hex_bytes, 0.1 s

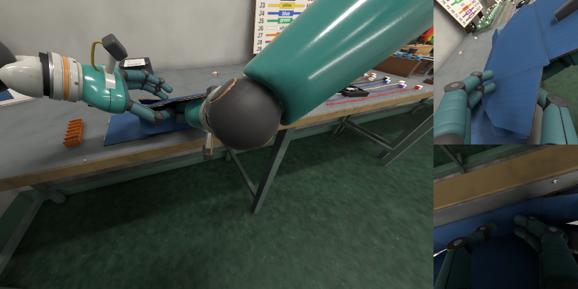R -46 188 325, -32 47 83, -95 -21 -24, 29, tips 0 -24 145, 12 22 146, -12 23 146. L -111 146 308, 63 49 60, 43 42 -80, 40, tips 0 31 146, 12 -28 147, -12 -25 146. Base. Head 6 42. Camera 1022, 0 67 74, 100 0 0

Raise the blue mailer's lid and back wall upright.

7F67FB7BA8318D27FDB9680080080080080080080080080085B7407F97D58196C5B7E800800800800800800800800800800800800800800
